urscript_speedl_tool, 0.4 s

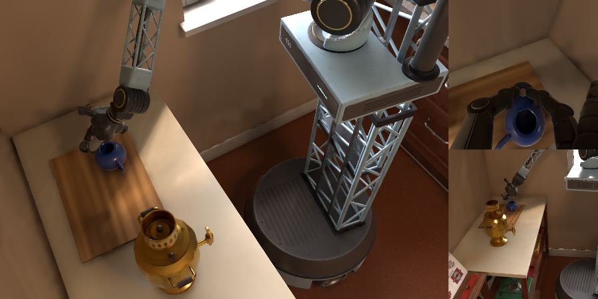R -501 1151 888, -69 72 2, 1 -1 100, 10, tips 0 -18 176, 30 125 157, 0 15 176, -30 124 157. Camera 2077, -3 81 59, 100 4 0

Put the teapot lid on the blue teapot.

speedl(in_tool([-0.082, 0.022, -0.058, 0.00, -0.02, 0.00]), a=5)
rq_move(255)
set_thumb([0.000, 0.000, 0.000])
set_index([0.000, 0.000, 0.000])
set_middle([0.000, 0.000, 0.000])
set_ring([0.000, 0.000, 0.000])
